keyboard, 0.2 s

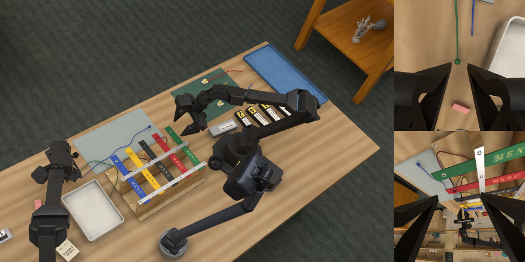R 145 1357 969, -53 83 -20, 37 1 -93, 66. L -239 1497 808, 3 100 3, 72 0 -69, 25. Camera 2343, 13 81 57, 99 -15 0

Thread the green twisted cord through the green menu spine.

L> a1 f9 w1
